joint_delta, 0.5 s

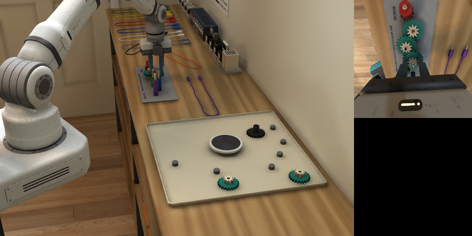R joints -24 58 69 1 52 139, 680 278 59, 0 1 -100, 91 -42 0, 27. Torso joints 580. Base. Camera -367 -1116 837, 55 67 -49, 77 -64 -1

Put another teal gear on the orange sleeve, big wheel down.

R500500500500500500512 B500500500
